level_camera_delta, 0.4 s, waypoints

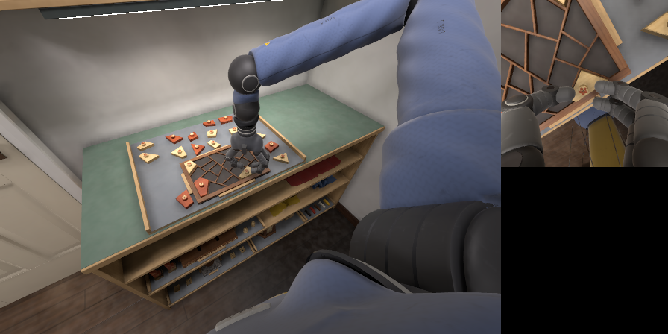R -13 551 515, 0 100 2, 98 0 -18, 29, tips 0 -26 159, 15 25 160, -15 25 160. Base. Camera 1434, 0 73 69, 100 0 0

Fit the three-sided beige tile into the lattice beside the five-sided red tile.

R628498576498484500501t500500500i500500500m500501500 B500500500
